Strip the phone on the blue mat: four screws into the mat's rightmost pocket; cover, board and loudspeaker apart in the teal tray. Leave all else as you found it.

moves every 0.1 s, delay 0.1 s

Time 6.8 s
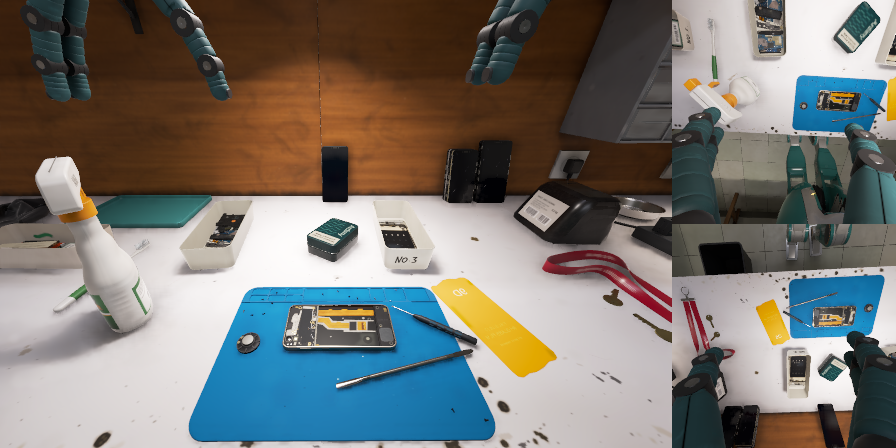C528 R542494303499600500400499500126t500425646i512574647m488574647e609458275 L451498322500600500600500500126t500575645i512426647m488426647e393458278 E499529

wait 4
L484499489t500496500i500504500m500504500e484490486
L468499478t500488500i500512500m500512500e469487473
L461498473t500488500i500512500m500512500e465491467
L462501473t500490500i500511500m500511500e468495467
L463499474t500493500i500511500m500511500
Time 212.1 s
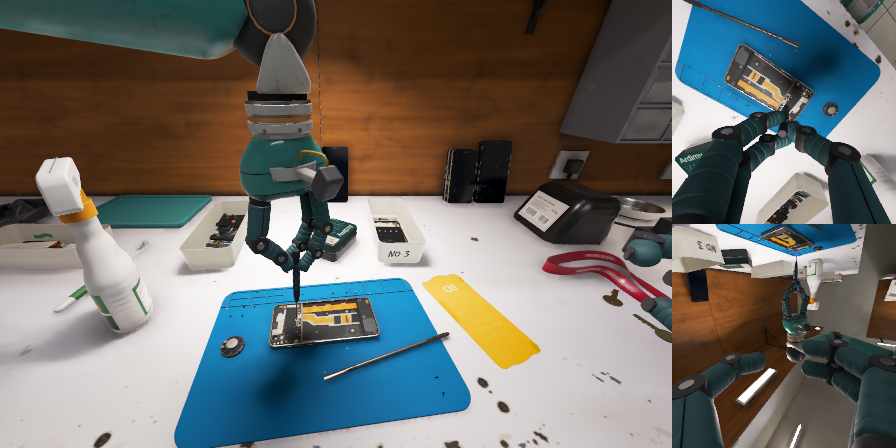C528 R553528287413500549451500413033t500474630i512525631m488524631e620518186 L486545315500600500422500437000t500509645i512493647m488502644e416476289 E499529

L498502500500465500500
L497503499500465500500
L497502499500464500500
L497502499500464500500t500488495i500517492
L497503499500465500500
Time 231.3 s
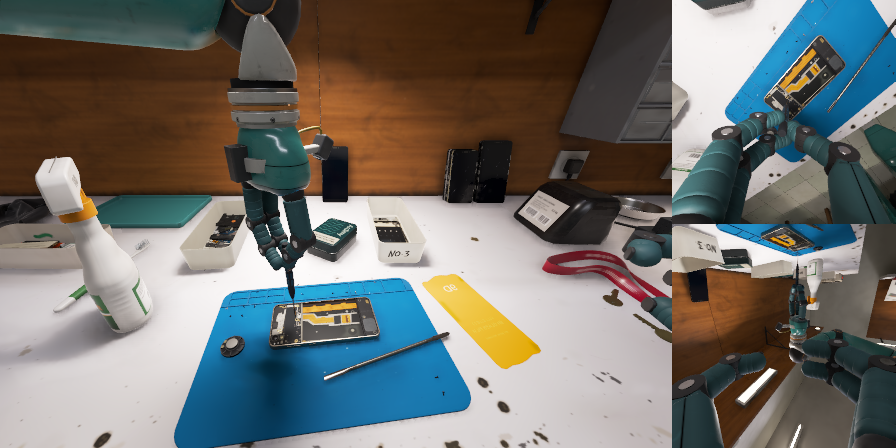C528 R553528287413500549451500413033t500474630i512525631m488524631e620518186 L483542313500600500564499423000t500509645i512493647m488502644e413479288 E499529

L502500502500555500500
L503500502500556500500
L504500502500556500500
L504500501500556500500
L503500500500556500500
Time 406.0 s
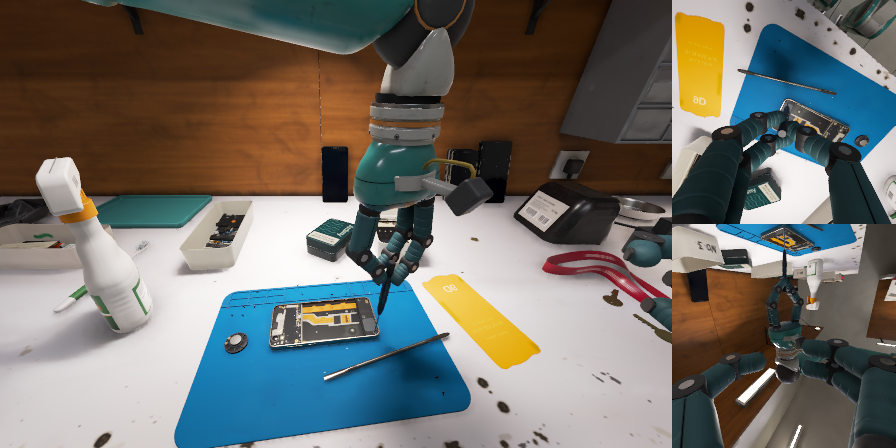C528 R553528287413500549451500413033t500474630i512525631m488524631e620518186 L514545309500600500413500450000t500509645i512493647m488503643e441473293 E499529

hold
L500501500
L499502500500493500500
L499503501500481500500
L498503502500472500500
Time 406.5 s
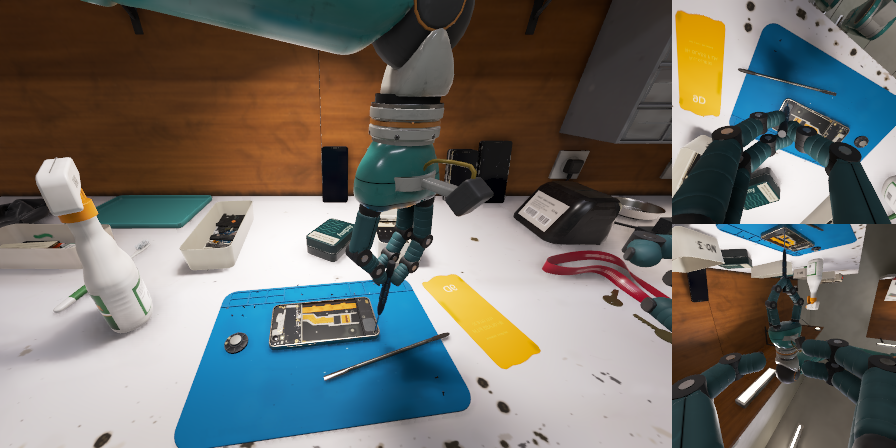C528 R553528287413500549451500413033t500474630i512525631m488524631e620518186 L514545309500600500415500447000t500509645i512493647m488503643e441473293 E499529

L498503501500469500500
L498502501500468500500
L497502501500468500500
L497502501500469500500
L497502500500469500500
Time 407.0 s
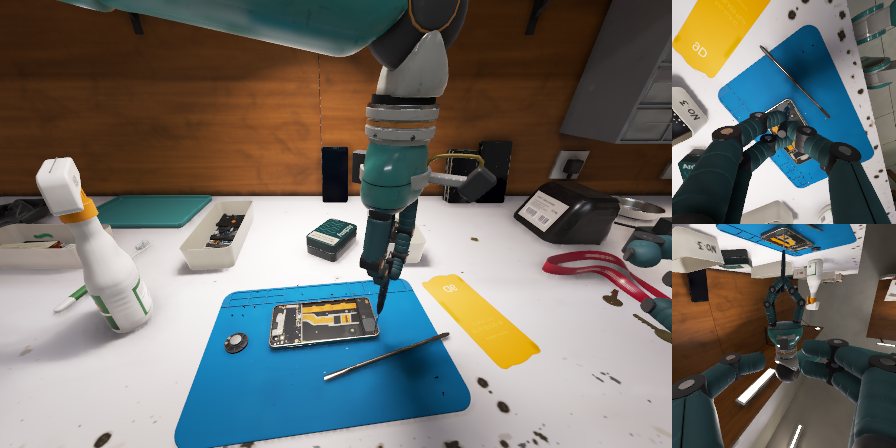C528 R553528287413500549451500413033t500474630i512525631m488524631e620518186 L513545309500600500456500410000t500509645i512493647m488503643e440474293 E499529

L497502500500468500500
L497502500500468500500
L497503499500469500500
L497503499500469500500
L498502499500469501500
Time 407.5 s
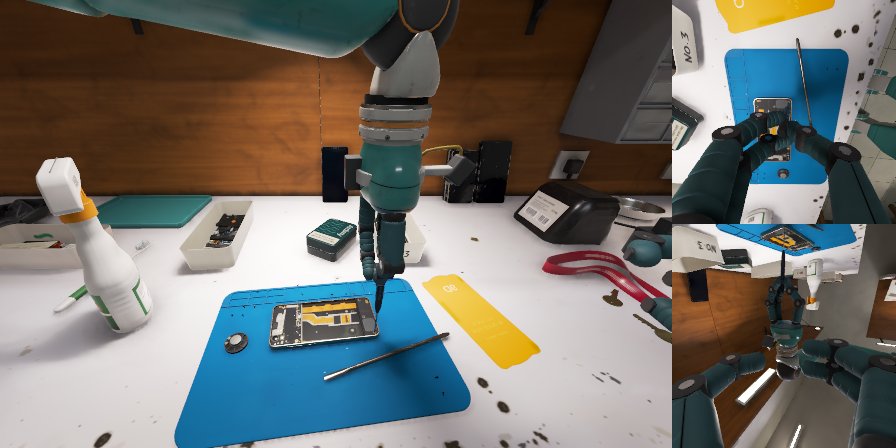C528 R553528287413500549451500413033t500474630i512525631m488524631e620518186 L512545310501600501512500401000t500509645i512493647m488503643e439475293 E499529

L499502499499468501500
L499502498500468500500
L498502498500469500500
L498502498500469500500
L498503498500469500500
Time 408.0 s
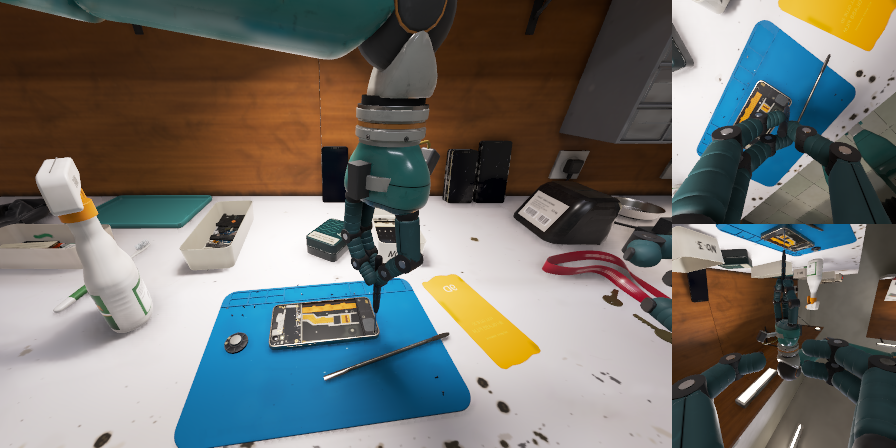C528 R553528287413500549451500413033t500474630i512525631m488524631e620518186 L511545309500600500565500424000t500509645i512493647m488503643e438476292 E499529

L498503498500475500500
hold
hold
hold
hold
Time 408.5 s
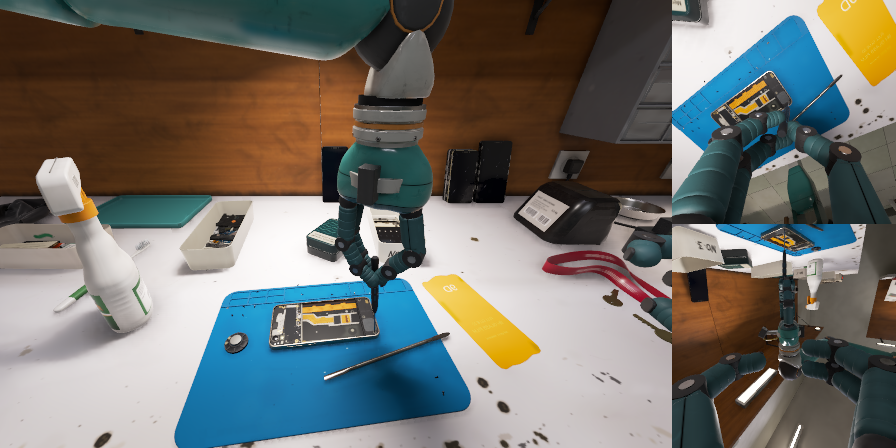C528 R553528287413500549451500413033t500474630i512525631m488524631e620518186 L510545308500600501586500449000t500509645i512493647m488503643e437476292 E499529

L499502499499492500500
L499502499499480500500
L499502497500472500500
L500502497500470500500
L500501497500470500500
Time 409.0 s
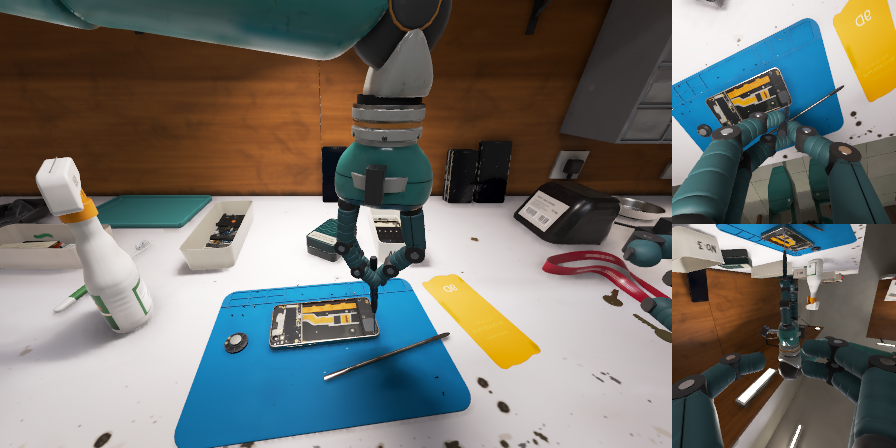C528 R553528287413500549451500413033t500474630i512525631m488524631e620518186 L510545308501600500596499472000t500509645i512493647m488503643e437477292 E499529

L500501497500470500500
L500502498500470500500
L500502499499469500500
L501501498499469500500
L501501497500470500500
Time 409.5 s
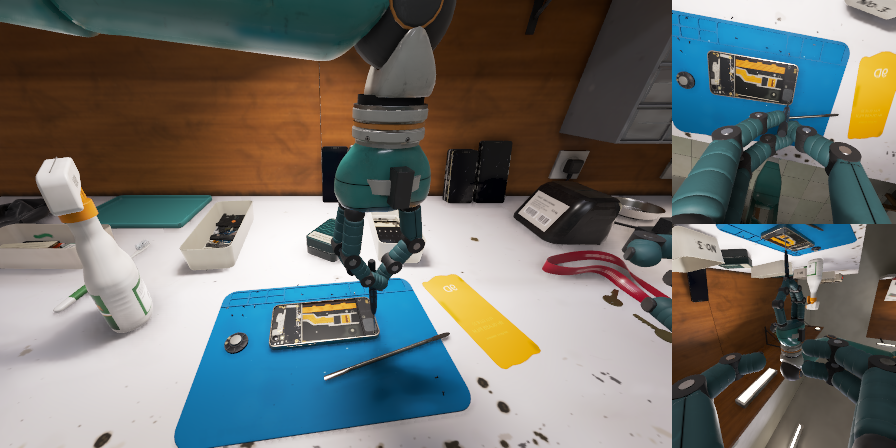C528 R553528287413500549451500413033t500474630i512525631m488524631e620518186 L510545307501600500596499528000t500509645i512493647m488503643e436478292 E499529

L501502498500470500500
L501502498500470500500
L502501498500470500500
L503501498500470500500
L502501499499470499500
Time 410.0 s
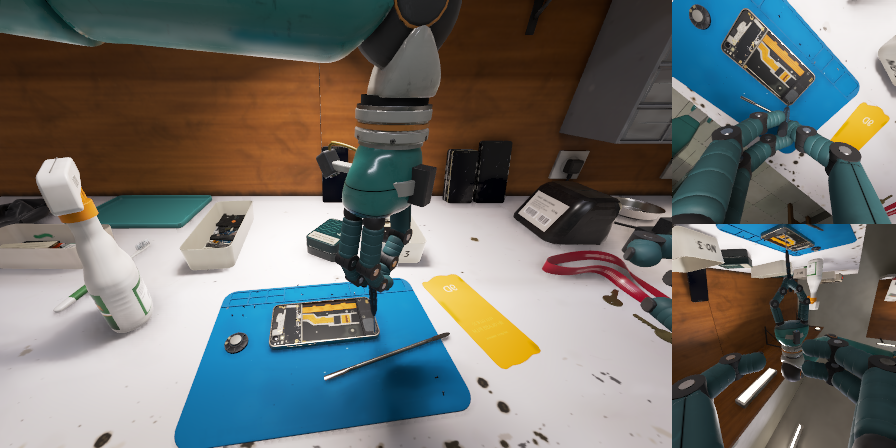C528 R553528287413500549451500413033t500474630i512525631m488524631e620518186 L511545306501600501567499574000t500509645i512493647m488503643e437480292 E499529

L501502499499470499500
L502502499500469500500
L502501499500469500500
L502501499500470500500
L502502500500470500500
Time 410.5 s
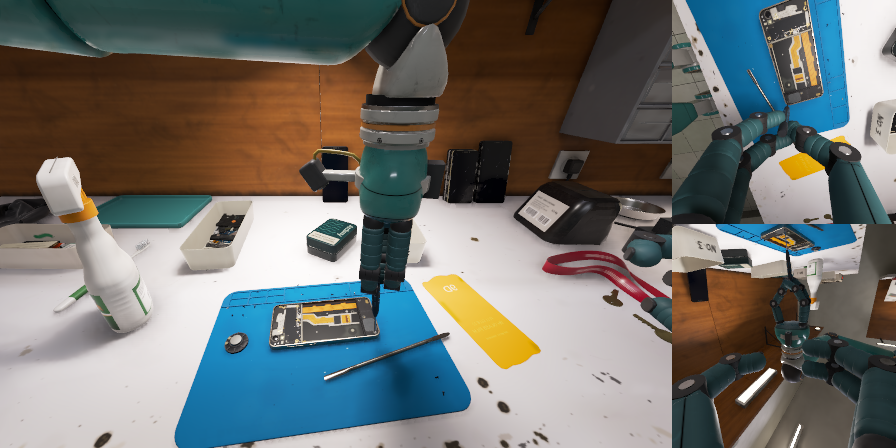C528 R553528287413500549451500413033t500474630i512525631m488524631e620518186 L512545305501600501516499599000t500509645i512493647m488503643e437482291 E499529

L503502500500470500500
L502501500500470500500
L502501501500470500500
L502501501500470500500
L502502501500469499500
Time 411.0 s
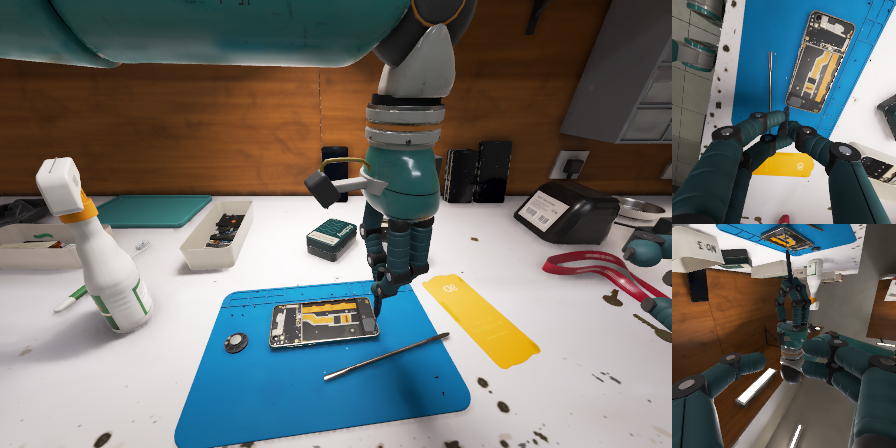C528 R553528287413500549451500413033t500474630i512525631m488524631e620518186 L513545306501600501462499592000t500509645i512493647m488503643e438484291 E499529

L501502501500469499500
L501501502500470500500
L501501502500470500500
L502502502500470500500
L501502502500470500500
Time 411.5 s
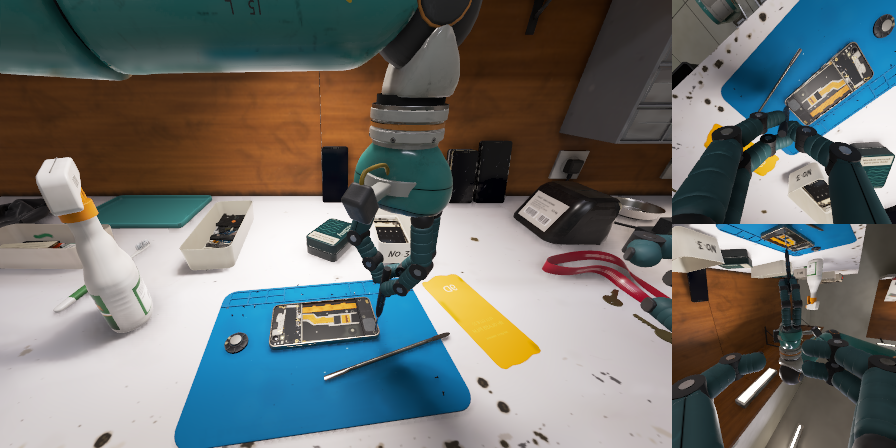C528 R553528287413500549451500413033t500474630i512525631m488524631e620518186 L514545306501600501418500558000t500509645i512493647m488503643e439487290 E499529

L501501502500470500500
L499501502500470499500
L499502502500477499500
L500502501500489500500
hold
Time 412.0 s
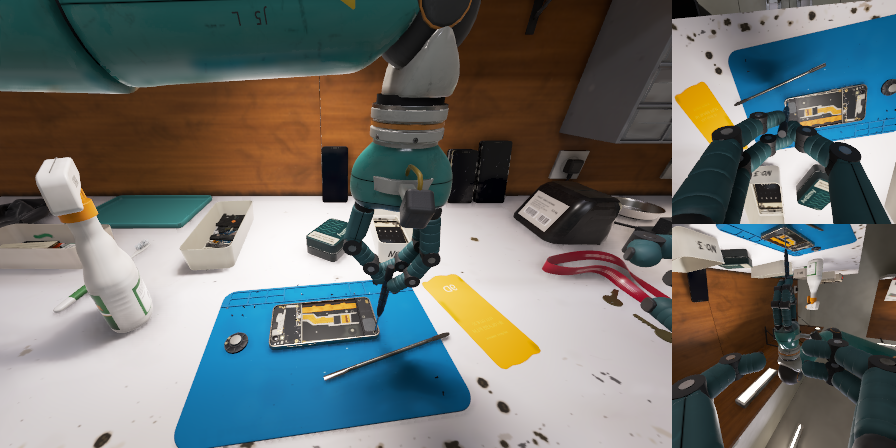C528 R553528287413500549451500413033t500474630i512525631m488524631e620518186 L514545307501600501400501510000t500509645i512493647m488503643e440489290 E499529

hold
hold
L499497500
L499493500500504500500
L499493499500523500500
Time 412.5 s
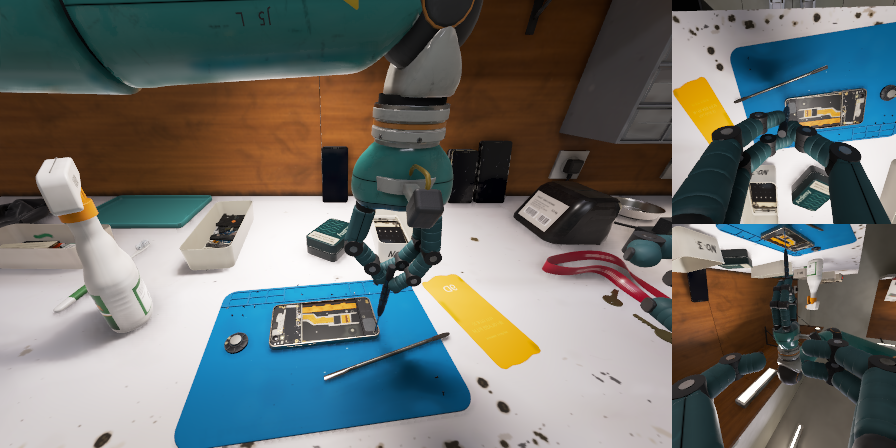C528 R553528287413500549451500413033t500474630i512525631m488524631e620518186 L514545307501600501400500507000t500509645i512493647m488503643e440489290 E499529

L499497498499544500500
L499500497499554500500
L498500496500556500500
L497500498500556500500
L497500498500556501500
